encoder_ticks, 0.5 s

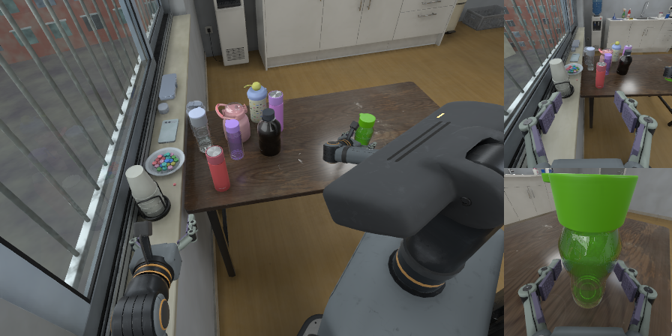R joints -17 60 94 -8 -98 109, 329 -691 78, -16 -93 -34, -98 17 0, 90. L joints 18 38 139 65 -70 1, 490 108 349, 66 -67 -35, -71 -70 0, 90. Torso joints 632. Camera 104 240 865, 47 -51 -72, -79 -60 -8
1855,2733,3122,1959,938,3286,90,2247,2477,3632,2784,1248,2054,90,632

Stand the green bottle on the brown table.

1883,2680,3219,1898,834,3233,90,2247,2477,3632,2784,1248,2054,90,632
